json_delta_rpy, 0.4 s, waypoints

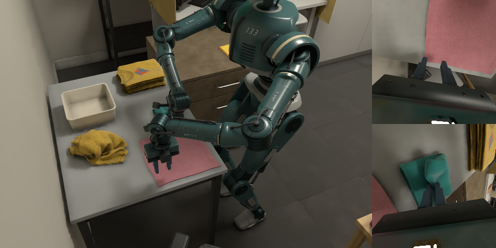R 385 -83 36, -2 -65 -76, -7 -76 65, 8. L 530 222 64, 1 0 -100, -100 1 -1, 35. Base. Camera 745 963 988, -28 -68 -68, -92 38 0

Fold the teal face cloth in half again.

{"right": {"position": {"x": 0.6, "y": 6.9, "z": 8.2}, "rotation": {"roll": -1.7, "pitch": -0.6, "yaw": 0.3}, "grip": 0.21}, "left": {"position": {"x": 0.0, "y": 0.1, "z": -0.1}}, "base": {"forward": -0.1, "left": 0.1, "turn_left": 0.0}}
